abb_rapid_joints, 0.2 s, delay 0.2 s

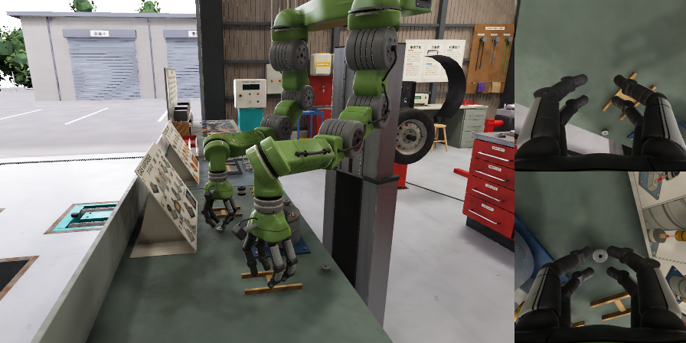R joints -19 -22 63 51 143 112 -152, 440 -74 38, -1 0 -100, 70 -71 0, 20, tips 19 -18 147, 18 18 146, -18 18 147, -18 -18 146. L joints 20 -3 62 38 139 120 -141, 514 355 100, -1 0 -100, 18 -98 0, 37, tips 19 27 146, 18 -26 147, -18 -26 147, -18 27 146. Torso joints 840. Base. Camera 863 918 519, -48 -83 -28, -87 50 -1
T_ROB_R: MoveAbsJ [-19.0,-21.9,62.9,50.7,143.2,112.5,-152.3], vmax, fine, tool0;
T_ROB_R: g_MoveTo 20.0;
T_ROB_R: Set_thumb [18.7,-18.2,146.6];
T_ROB_R: Set_index [18.4,17.8,146.3];
T_ROB_R: Set_middle [-18.4,17.8,146.7];
T_ROB_R: Set_ring [-18.4,-18.1,146.4];
T_ROB_L: MoveAbsJ [19.9,-3.1,61.7,38.3,139.1,120.0,-140.6], vmax, fine, tool0;
T_ROB_L: g_MoveTo 37.2;
T_ROB_L: Set_thumb [18.6,27.0,146.4];
T_ROB_L: Set_index [18.4,-26.3,146.7];
T_ROB_L: Set_middle [-18.4,-26.5,146.5];
T_ROB_L: Set_ring [-18.4,26.7,146.3];
Set_torso [840.2];
Set_base [0.0,0.0,0.0];

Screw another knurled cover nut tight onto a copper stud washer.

T_ROB_R: MoveAbsJ [-19.0,-20.7,60.5,50.2,144.6,109.7,-150.7], vmax, fine, tool0;
T_ROB_R: g_MoveTo 11.8;
T_ROB_R: Set_thumb [18.7,-14.2,144.6];
T_ROB_R: Set_index [18.4,11.8,144.3];
T_ROB_R: Set_middle [-18.4,11.8,144.7];
T_ROB_R: Set_ring [-18.4,-12.1,144.4];
T_ROB_L: MoveAbsJ [19.9,-2.9,61.6,38.2,139.2,119.9,-140.5], vmax, fine, tool0;
T_ROB_L: g_MoveTo 37.5;
T_ROB_L: Set_thumb [18.7,26.8,146.4];
T_ROB_L: Set_index [18.4,-26.9,146.5];
T_ROB_L: Set_middle [-18.4,-26.6,146.5];
T_ROB_L: Set_ring [-18.4,26.8,146.2];
